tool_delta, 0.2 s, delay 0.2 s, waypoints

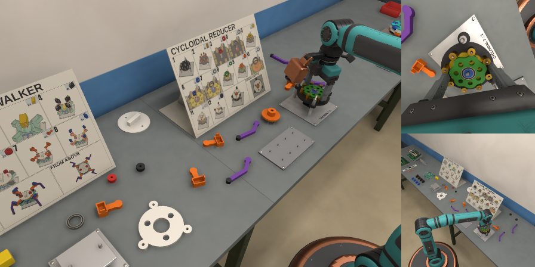R 470 662 956, 0 100 0, 38 0 -93, 87. Base. Camera 741, 5 69 72, 100 -7 0

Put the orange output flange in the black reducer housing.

R500500494499500500498 B501500500
